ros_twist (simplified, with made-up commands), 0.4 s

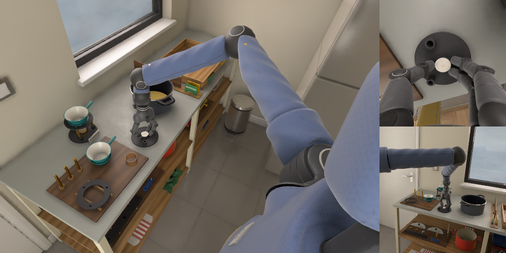R 806 -391 894, 1 0 -100, -26 -97 -1, 34, tips 0 -30 177, 15 28 178, -15 26 177. Base. Camera 178 181 1825, 36 -59 -72, -80 -59 8

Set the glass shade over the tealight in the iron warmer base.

twist: {linear: {x: 0.001, y: 0.000, z: 0.031}, angular: {x: 0.00, y: 0.00, z: 0.00}}
gripper: {position: 0.050}
thumb: {thumb_x: 0.000, thumb_y: -0.017, thumb_z: 0.000}
index: {index_x: 0.000, index_y: 0.021, index_z: 0.000}
middle: {middle_x: 0.000, middle_y: 0.025, middle_z: 0.002}
cmd_vel: {linear: {x: 0.000, y: 0.000}, angular: {z: 0.000}}
